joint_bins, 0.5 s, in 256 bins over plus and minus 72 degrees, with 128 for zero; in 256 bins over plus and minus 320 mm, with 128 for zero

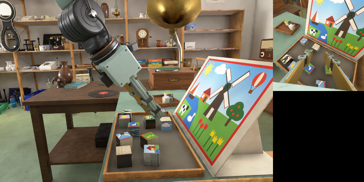R joints 15 44 123 -62 -30 27, 822 -63 105, 53 31 -79, 42 -90 -7, 54. Torso joints 152. Camera 760 -625 307, 2 97 -24, 100 -3 -3

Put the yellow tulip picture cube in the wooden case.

135 128 123 99 137 140 78 128
